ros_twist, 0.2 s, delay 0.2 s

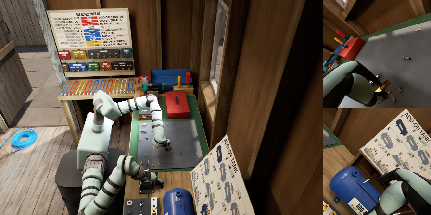R 387 -399 359, 0 0 -100, 100 0 0, 81, tips 13 -10 103, 18 89 104, 3 90 105. L 498 106 66, 0 0 -100, -43 -90 0, 6, tips 13 -26 104, 13 -51 105, 5 -37 56. Base. Camera 420 -1111 1359, 3 80 -60, 100 -6 -2

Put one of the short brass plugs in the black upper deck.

right_twist: {linear: {x: 0.000, y: 0.000, z: 0.000}, angular: {x: 0.00, y: 0.00, z: 0.00}}
right_gripper: {position: 0.081}
right_thumb: {thumb_x: 0.000, thumb_y: 0.000, thumb_z: 0.000}
right_index: {index_x: 0.000, index_y: 0.000, index_z: 0.000}
right_middle: {middle_x: 0.000, middle_y: 0.000, middle_z: 0.000}
left_twist: {linear: {x: 0.001, y: -0.001, z: 0.084}, angular: {x: 0.00, y: 0.00, z: 0.00}}
left_gripper: {position: 0.000}
left_thumb: {thumb_x: 0.002, thumb_y: 0.007, thumb_z: 0.002}
left_index: {index_x: 0.000, index_y: -0.005, index_z: 0.003}
left_middle: {middle_x: 0.000, middle_y: -0.005, middle_z: -0.005}
cmd_vel: {linear: {x: 0.000, y: 0.000}, angular: {z: 0.00}}
